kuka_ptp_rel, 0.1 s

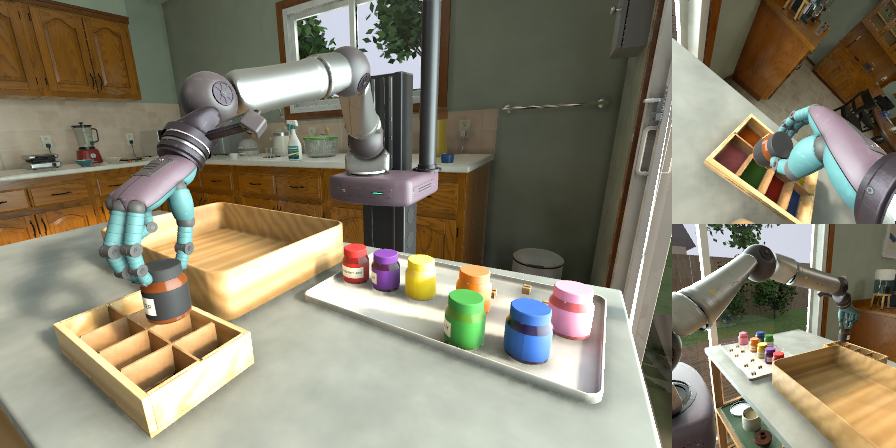R joints -23 64 -36 44 43 38 -16, 822 146 145, 8 2 -100, 99 14 8, 38, tips 16 22 124, 23 75 125, 6 74 125, -10 43 56, -22 42 51. Torso joints 661. Base. Camera 1013 546 298, -78 -56 -27, -57 82 -5

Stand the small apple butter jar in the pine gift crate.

PTP_REL {A1 1.04, A2 1.74, A3 -0.04, A4 -2.51, A5 -0.19, A6 0.33, A7 0.79}
GRIP(22.4)
